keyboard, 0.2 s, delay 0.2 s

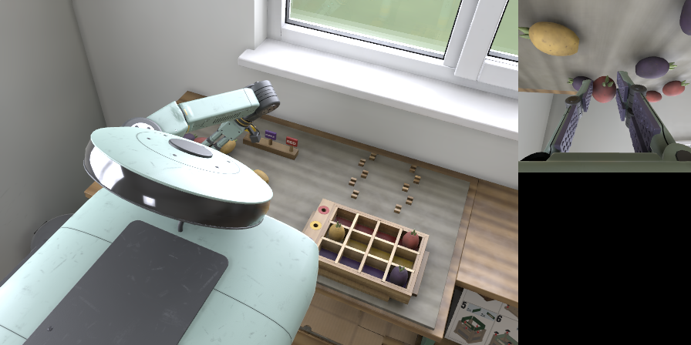R -136 924 1058, -61 77 17, -28 -1 -96, 34. Base. Camera 1014, 0 70 71, 100 0 0

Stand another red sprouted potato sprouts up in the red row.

> d39 r3 s23 k3 e4 l6 x8
